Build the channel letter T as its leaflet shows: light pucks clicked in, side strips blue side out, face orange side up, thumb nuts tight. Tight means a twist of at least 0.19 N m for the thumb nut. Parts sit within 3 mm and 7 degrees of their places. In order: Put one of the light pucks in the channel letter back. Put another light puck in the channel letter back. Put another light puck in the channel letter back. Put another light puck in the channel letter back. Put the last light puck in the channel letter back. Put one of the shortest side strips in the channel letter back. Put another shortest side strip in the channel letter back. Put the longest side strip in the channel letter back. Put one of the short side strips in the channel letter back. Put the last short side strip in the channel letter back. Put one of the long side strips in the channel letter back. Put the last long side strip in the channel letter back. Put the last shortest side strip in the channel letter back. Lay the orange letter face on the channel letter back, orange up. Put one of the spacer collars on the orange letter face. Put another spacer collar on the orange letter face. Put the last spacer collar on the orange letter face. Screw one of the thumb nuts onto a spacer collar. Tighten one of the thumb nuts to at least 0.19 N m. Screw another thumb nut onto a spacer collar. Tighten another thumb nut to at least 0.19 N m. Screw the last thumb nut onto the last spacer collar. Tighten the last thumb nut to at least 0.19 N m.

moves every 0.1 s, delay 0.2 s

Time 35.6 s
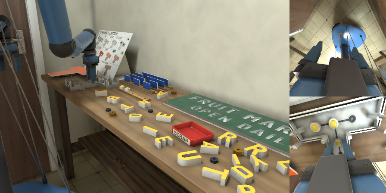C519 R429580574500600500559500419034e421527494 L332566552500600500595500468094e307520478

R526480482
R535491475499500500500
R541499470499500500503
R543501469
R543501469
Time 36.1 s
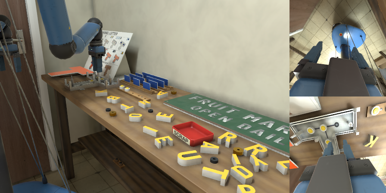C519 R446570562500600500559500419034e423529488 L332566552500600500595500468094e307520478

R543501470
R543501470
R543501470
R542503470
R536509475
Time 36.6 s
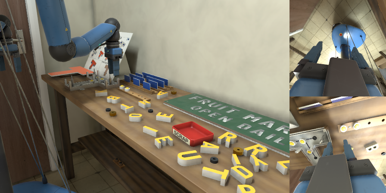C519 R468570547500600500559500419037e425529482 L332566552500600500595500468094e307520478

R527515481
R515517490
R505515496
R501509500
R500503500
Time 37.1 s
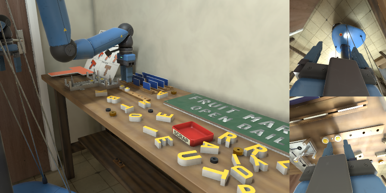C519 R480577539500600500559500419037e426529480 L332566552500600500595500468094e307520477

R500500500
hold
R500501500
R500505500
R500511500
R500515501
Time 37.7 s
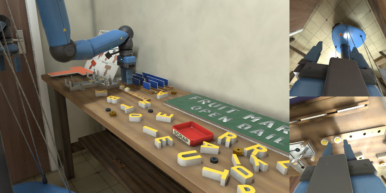C519 R480580539500600500559500419037e426529480 L332566552500600500595500468094e307520478

R500517500
R500514500
R500510500
R500505500
hold
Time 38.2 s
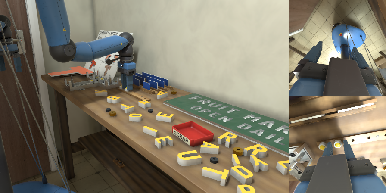C519 R480587539500600500559500419037e426529480 L332566552500600500595500468094e307520478

hold
R500499500500500500463
hold
hold
R500500500
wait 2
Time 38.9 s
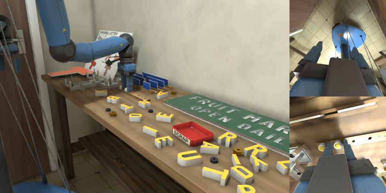C519 R480587539500600500559500419025e426529480 L332566552500600500595500468094e307520478

hold
hold
R500495500
R500487500
R500474500
R498465501
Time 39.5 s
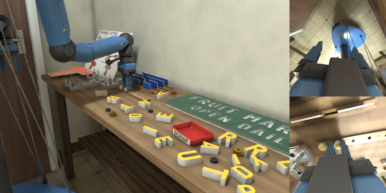C519 R480585539500600500559500419023e426529480 L332566552500600500595500468094e307520478

R489466505
R479473509
R467485513
R458495517
R454499519
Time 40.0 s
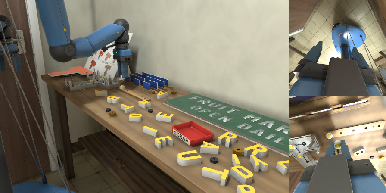C519 R471570542501600500559499419023e424530480 L332566552500600500595500468094e307520478

R453500519
R453500519
R454500520
R454500520
R453499520
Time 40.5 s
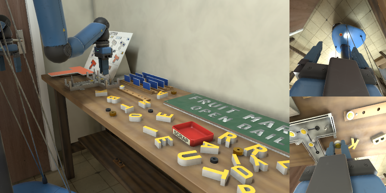C519 R446569553501600499559499419023e421530479 L332566552500600500595500468094e307520478

R453499520
R454501519
R460506516
R469513513
R482524509
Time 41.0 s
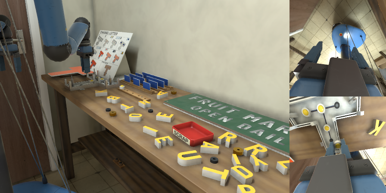C519 R421570563501600499559499419023e419529485 L332566552500600500595500468094e307520478

R492531504
R498528501
R500519500
R501509500
R500503500
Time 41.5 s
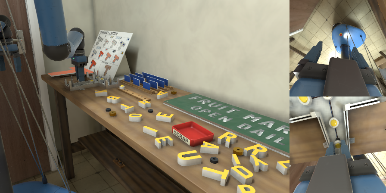C519 R416583565500600500559500419023e418529486 L332566552500600500595500468094e307520478

hold
hold
R500503499
R501506499
R501506500
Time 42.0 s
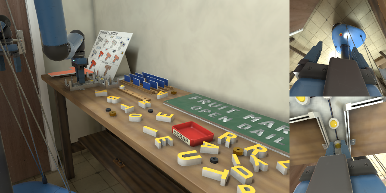C519 R416585565500600500559500419023e418529485 L332566552500600500595500468094e307520478

R500505500
hold
hold
hold
R500505500
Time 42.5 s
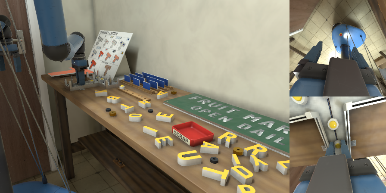C519 R416587565500600500559500419023e418529485 L332566552500600500595500468094e307520478

R500508500
R500512500
R500515499
hold
hold
R500511499
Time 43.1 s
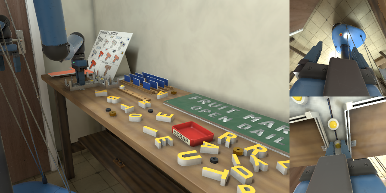C519 R416587565501600500559500419023e418529486 L332566552500600500595500468094e307520477

R500507499
R500504499
R500500499500500500511
hold
hold
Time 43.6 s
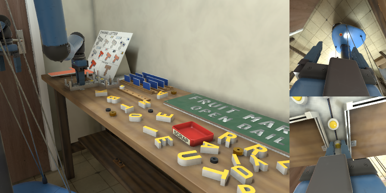C519 R416587565500600500559500419023e418529485 L332566552500600500595500468094e307520478

hold
hold
hold
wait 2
R500492500
R500484500
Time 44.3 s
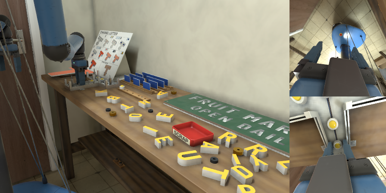C519 R416587565500600500559500419034e418529485 L332566552500600500595500468094e307520478

R501473500
R504465499
R515469496
R528479492
R539490489
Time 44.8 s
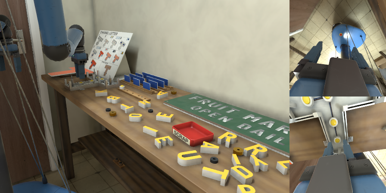C519 R419573564500600500559500419034e419529485 L332566552500600500595500468094e307520478

R546498487500500500503
R548501485
R548501486
R548501486
R549501486
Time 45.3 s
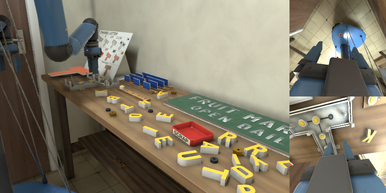C519 R443570557500600501559501419037e422529482 L332566552500600500595500468094e307520477

R549501486
R547502487
R539509489
R529515492
R516517496
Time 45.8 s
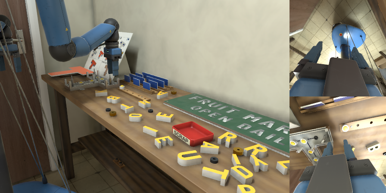C519 R466571550500600501559501419037e426529484 L332566552500600500595500468094e307520477

R506515499
R501509500
hold
hold
R500506500
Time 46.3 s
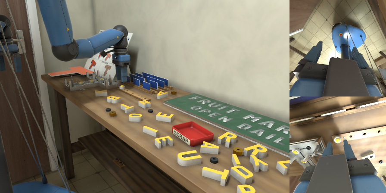C519 R473578549500600500559500419037e427529484 L332566552500600500595500468094e307520478

R500512500
R500516500
R500516500
R500514500
R500510500
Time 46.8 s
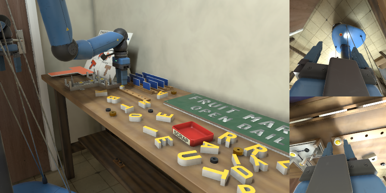C519 R473584549500600500559500419037e426529483 L332566552500600500595500468094e307520478

hold
R500501500
R500500500500500500463
hold
hold
hold
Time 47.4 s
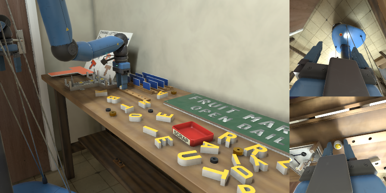C519 R473588549500600500559500419037e426529483 L332566552500600500595500468094e307520478

hold
hold
hold
hold
R500495500
R500487500
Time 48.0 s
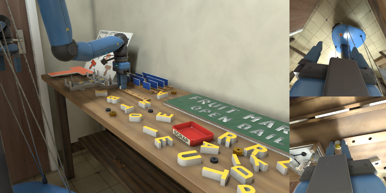C519 R473587549500600500559500419024e426529483 L332566552500600500595500468094e307520478

R500475500
R498466501
R493466507
R486472515
R477484524
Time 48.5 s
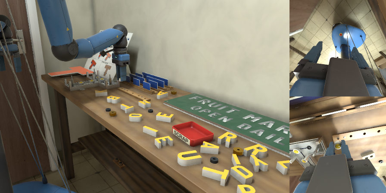C519 R471574550501600501559500419024e427529485 L332566552500600500595500468094e307520478

R469494531
R466498534
R467500533
R471505529
R478512523
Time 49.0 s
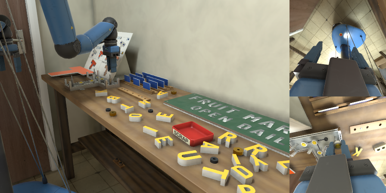C519 R455570566501600500559499419024e427527493 L332566552500600500595500468094e307520478

R487523513
R495531505
R499528500
R500519499
R501509500
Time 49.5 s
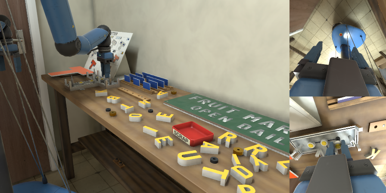C519 R449583573500600500559500419024e426527496 L332566552500600500595500468094e307520478

hold
hold
hold
R500503500
R500506500
R500507500
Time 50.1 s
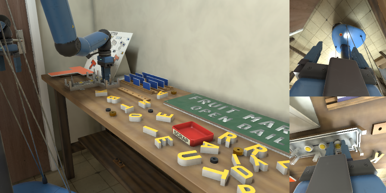C519 R449584573500600500559500419024e426527496 L332566552500600500595500468094e307520478

R500505500
R500503500
hold
hold
R500505500
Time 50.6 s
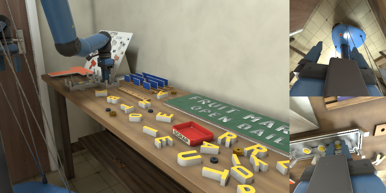C519 R449587573500600500559500419024e426527496 L332566552500600500595500468094e307520478

R500508500
R500512500
R500515499
R500515499
hold
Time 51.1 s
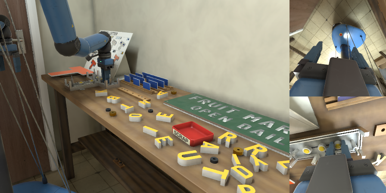C519 R449587573501600501559500419024e426526497 L332566551500600500595500468094e307520477

hold
R500511500
R500507500
R500504500
R500500500499500501510
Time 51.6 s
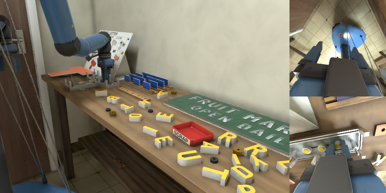C519 R449587573501600501559500419024e426527496 L332566552500600500595500468094e307520477

hold
hold
hold
hold
hold
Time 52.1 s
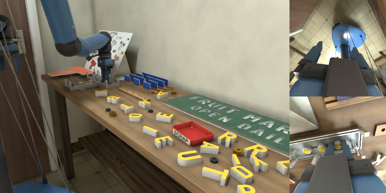C519 R449587573500600500559500419034e426527497 L332566552500600500595500468094e307520478

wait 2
R500492500
R500484500
R500473500500499500500
R502465500500497500500
R507468501500489500500
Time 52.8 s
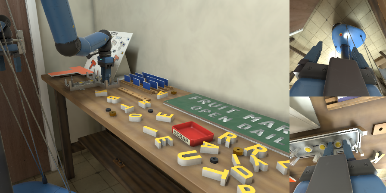C519 R449582573500600500559500419034e426526497 L332566552500600500595500468094e307520478

R512478502500479500497
R518489504500471500500
R523497505500465500500
R524500505500462500500
R524500505500462499500
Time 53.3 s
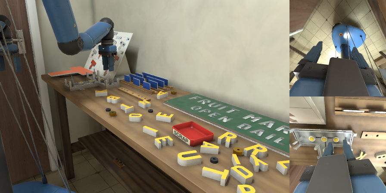C519 R455570574500600500584500445034e429525501 L332566552500600500595500468094e307520478

R523500504500462499495
R523500504500462500493
R523500505500462500500
R523500505500463500500
R521504504500467500500
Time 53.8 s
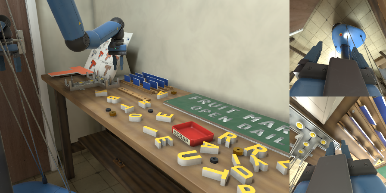C519 R468570577500600500599500514024e435522506 L332566552500600500595500468094e307520477

R517509503500473499500
R510512502500484499500
R504512501500493500500
R501507500
hold
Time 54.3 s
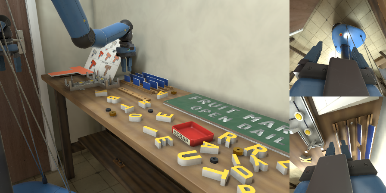C519 R477575579500600499581500559024e439520509 L332566552500600500595500468094e307520478

hold
R499504500
R499509500
R500513499
R500515499
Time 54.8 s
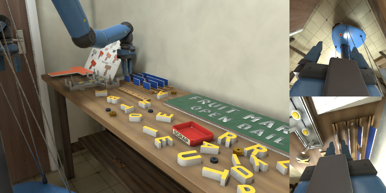C519 R477577579500600500581500559024e439520509 L332566552500600500595500468094e307520478

R500512500
R500508500
R500504500
hold
hold
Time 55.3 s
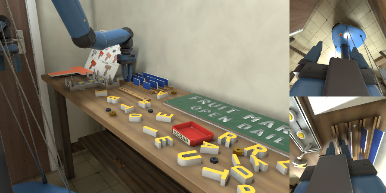C519 R477583579500600499581501559024e439520509 L332566552500600500595500468094e307520478

R500499500501500500476
hold
hold
hold
hold
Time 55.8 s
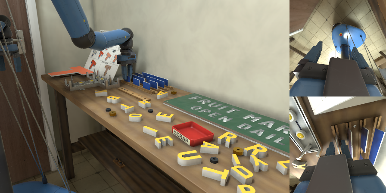C519 R477583579500600500581500559004e439520509 L332566552500600500595500468094e307520478

hold
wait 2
R500495500
R500487500
R499474500500499500500
R499465499499497500500
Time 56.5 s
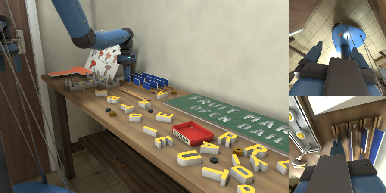C519 R477580579500600500581500559001e439520508 L332566552500600500595500468094e307520478

R496466496499490500500
R492473492500482500500
R488485487500472500500
R485495484500464500500
R484499482499460500500
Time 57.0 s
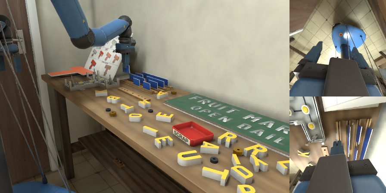C519 R475566576500600500567499574001e437522506 L332566552500600500595500468094e307520478

R484499482499460500500
R484500483500460500500
R484500483500460501500
R484500483500460501500
R484500484500461500500
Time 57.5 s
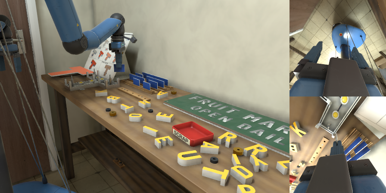C519 R466565567500600500498500600001e431526496 L332566552500600500595500468094e307520478

R486505486500467500500
R490510489500476500500
R495513494500487500500
R498512498500495500500
R500507500
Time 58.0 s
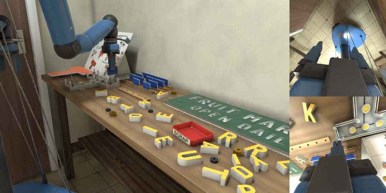C519 R459568559500600500443500582001e426528488 L332566552500600500595500468094e307520478

hold
R500500500
hold
R500500500
R500501500
R501503501
R501507500
